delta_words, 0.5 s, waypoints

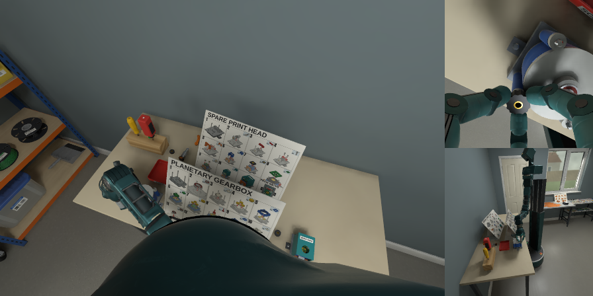R -375 768 283, 1 100 0, 95 -1 -30, 20, tips 0 -19 153, 15 9 152, -16 9 152. Base. Camera 861, 0 82 57, 100 0 0

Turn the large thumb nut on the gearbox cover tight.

R up 1 away 1 cw 12 tipleft 1 close 14t500510495i489493494m513492493 B500500500
